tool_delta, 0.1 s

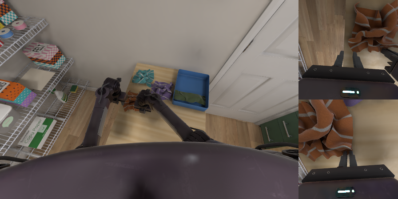R -41 779 337, -5 100 2, 97 5 -23, 7. L -197 721 375, 0 100 0, 97 0 -24, 29. Base. Camera 1553, 0 87 49, 100 0 0

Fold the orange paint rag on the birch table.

R500501502500499500497 L500500500
